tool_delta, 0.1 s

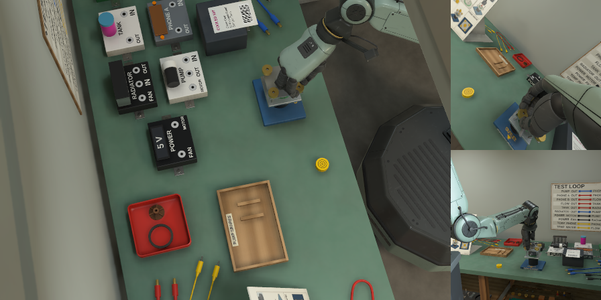R 188 1457 712, 0 100 0, -87 0 -49, 11, tips 15 41 148, 31 73 149, 7 69 148, -14 52 67. Base. Camera 1591, 1 94 35, 100 -1 0

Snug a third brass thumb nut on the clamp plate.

R501501500500500500489t513533486i497485495m500489494r500499501 B500500500
